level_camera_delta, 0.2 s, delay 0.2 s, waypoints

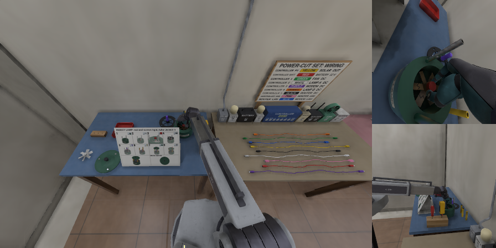R -20 809 663, 19 98 11, -88 12 47, 4, tips 15 30 122, 15 65 123, 7 33 75, -8 29 68, -16 31 58. Base. Camera 893, 0 77 64, 100 0 0

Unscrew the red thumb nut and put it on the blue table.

R500501500499447501496t501511496i502491498m500499497r500500497l500500500 B500500500
